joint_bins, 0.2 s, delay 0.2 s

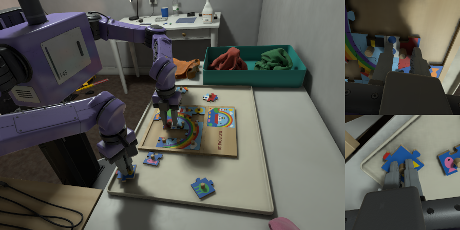R joints 93 67 75 119 -67 -94 -76, 434 -260 43, 0 0 -100, 39 92 0, 11. L joints 77 16 93 87 -69 -108 15, 490 -5 31, 0 0 -100, -100 0 0, 30. Torso joints 664. Base. Camera 740 -616 534, -29 76 -58, 95 29 -10

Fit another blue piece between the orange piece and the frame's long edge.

130 112 128 126 131 129 211 19 128 139 130 139 130 125 114 80 131 128 128 128
